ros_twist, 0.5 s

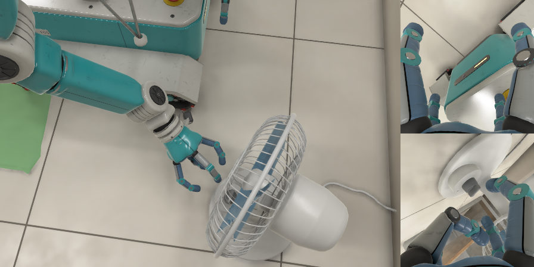R 296 -386 84, 66 -46 -59, 47 -36 80, 1, tips 0 23 85, 40 0 123, 0 38 123, -39 0 123. L 288 -37 262, 0 0 -100, 0 -100 0, 126, tips 0 73 123, 73 0 123, 0 -73 123, -73 0 123. Camera 305 -555 839, -5 33 -94, 99 14 -1

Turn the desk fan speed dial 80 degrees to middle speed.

right_twist: {linear: {x: -0.040, y: 0.004, z: 0.024}, angular: {x: -0.05, y: -0.07, z: 0.18}}
right_gripper: {position: 0.002}
right_thumb: {thumb_x: 0.000, thumb_y: 0.000, thumb_z: 0.000}
right_index: {index_x: 0.000, index_y: 0.000, index_z: 0.000}
right_middle: {middle_x: 0.000, middle_y: 0.000, middle_z: 0.000}
right_ring: {ring_x: 0.000, ring_y: 0.000, ring_z: 0.000}
left_twist: {linear: {x: 0.000, y: 0.000, z: 0.000}, angular: {x: 0.00, y: 0.00, z: 0.00}}
left_gripper: {position: 0.126}
left_thumb: {thumb_x: 0.000, thumb_y: 0.000, thumb_z: 0.000}
left_index: {index_x: 0.000, index_y: 0.000, index_z: 0.000}
left_middle: {middle_x: 0.000, middle_y: 0.000, middle_z: 0.000}
left_ring: {ring_x: 0.000, ring_y: 0.000, ring_z: 0.000}
